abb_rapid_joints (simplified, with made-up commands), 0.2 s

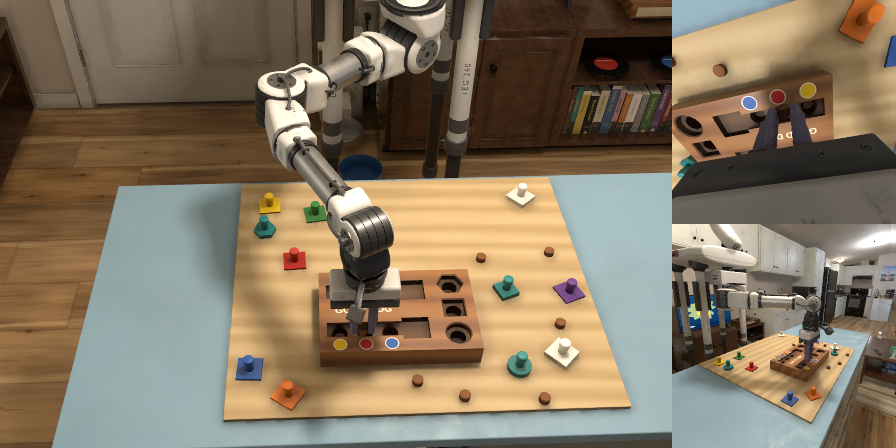R joints 52 96 -91 79 96 -90 27, 826 -125 88, 1 0 -100, 1 -100 0, 18. Torso joints 613. Base. Camera 1590 -194 1093, -71 2 -71, 3 100 0
MoveAbsJ [51.8,95.8,-91.4,79.4,95.7,-89.5,27.3], v10, fine, tool0;
g_MoveTo 17.8;
Set_torso [613.1];
Set_base [0.0,0.0,0.0];

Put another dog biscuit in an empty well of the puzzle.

MoveAbsJ [53.7,95.7,-91.4,83.5,95.9,-89.3,29.5], v100, fine, tool0;
g_MoveTo 14.4;
Set_torso [612.1];
Set_base [0.0,-0.1,0.0];
